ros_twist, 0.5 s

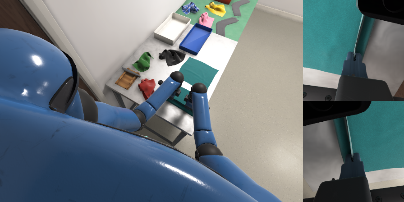R 513 -1 42, 0 0 -100, 100 -6 0, 2. L 523 129 41, 0 0 -100, -100 6 0, 2. Base. Head 30 64. Camera 84 31 861, 38 22 -90, 50 -87 0

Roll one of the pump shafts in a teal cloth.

right_twist: {linear: {x: 0.017, y: -0.001, z: -0.010}, angular: {x: 0.00, y: 0.00, z: 0.00}}
right_gripper: {position: 0.003}
left_twist: {linear: {x: 0.018, y: -0.001, z: -0.009}, angular: {x: 0.00, y: 0.00, z: 0.00}}
left_gripper: {position: 0.000}
cmd_vel: {linear: {x: 0.000, y: 0.000}, angular: {z: 0.000}}
head: {pan: 0.00, tilt: 0.00}
